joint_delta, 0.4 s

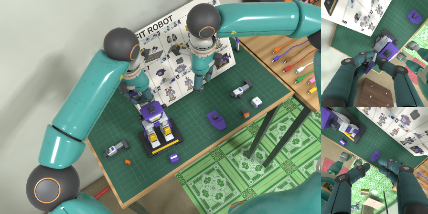R joints 138 63 -75 96 -65 103 -61, 488 -127 232, -1 0 -100, 62 -79 0, 19, tips 0 -18 146, 12 17 147, -12 17 147. L joints 142 49 -79 79 -70 102 -87, 540 56 250, 7 2 -100, -87 -49 -7, 0, tips 0 7 145, 12 -8 147, -12 -2 145. Torso joints 352. Base. Camera 142 137 898, 46 -16 -88, -52 -84 -12

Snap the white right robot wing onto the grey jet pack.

Rt500500500i500500500m500500500 L489503499515495489502501t500493497i500509496m500503499
